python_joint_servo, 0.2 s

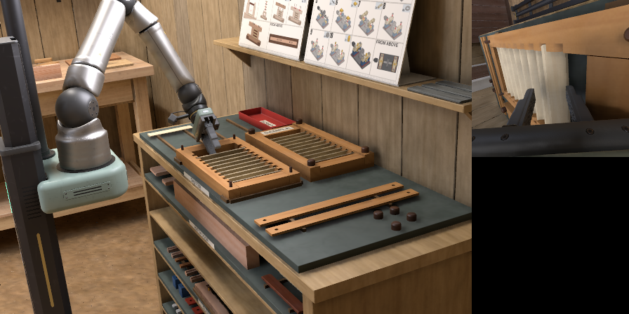R joints -46 41 -32 127 -42 43 55, 419 -45 61, 1 -77 -64, -1 64 -77, 44. Torso joints 479. Base. Camera -215 -1687 640, 37 87 -33, 91 -42 -8
arm.servo_j([-0.806, 0.711, -0.557, 2.210, -0.730, 0.749, 0.957])
arm.gripper.move(0.044)
torso.move(0.479)
base.move(0.000, 0.000, 0.000)

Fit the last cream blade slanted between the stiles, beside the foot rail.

arm.servo_j([-0.815, 0.598, -0.526, 2.204, -0.677, 0.820, 0.891])
